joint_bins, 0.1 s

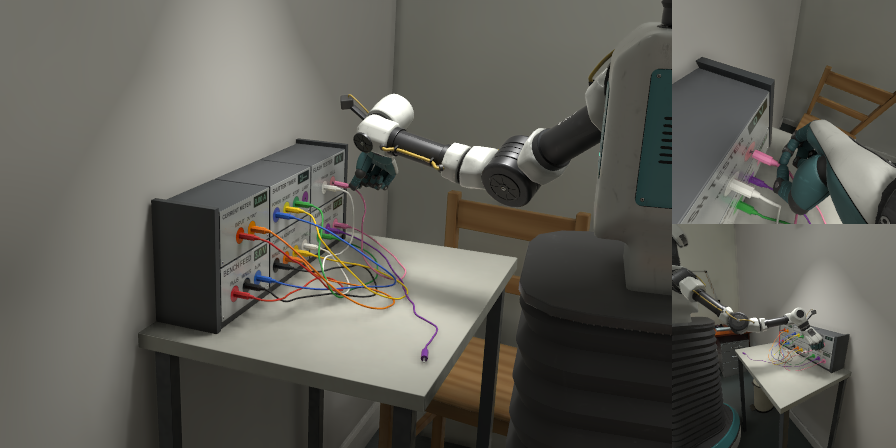R joints 37 37 58 5 -71 90, 547 -632 139, 45 10 -89, -10 -98 -16, 0, tips 18 38 107, 20 51 109, 6 43 74, -10 40 66, -21 39 60. Torso joints 439. Base. Camera 102 1074 621, 26 -92 -30, -96 -28 2

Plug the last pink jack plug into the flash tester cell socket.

131 127 124 126 129 127 0 128 128 128 128 127 127 128 128 127 128 128 128 128 128 128 128 128 128 128
